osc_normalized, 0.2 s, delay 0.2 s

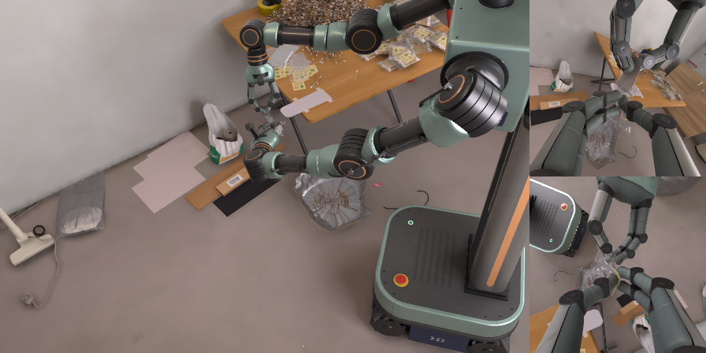R 630 -103 718, -14 29 -95, 90 43 0, 0, tips 0 -7 144, 12 6 145, -12 6 145. L 609 -69 673, 17 -94 -30, -82 -31 49, 0, tips 0 9 145, 12 -4 144, -12 -4 143. Camera 146 1086 1853, 27 -61 -75, -95 -29 -10

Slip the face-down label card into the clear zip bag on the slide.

[-0.007, -0.002, -0.012, 0.000, 0.000, 0.000, 1.00, 0.000, 0.000, 0.000, 0.000, 0.000, 0.000, 0.000, 0.000, 0.000, 0.000, 0.000, 0.000, 0.000, 0.000, 0.000, 1.00, 0.000, 0.000, 0.000, 0.000, 0.000, 0.000, 0.000, 0.000, 0.000]
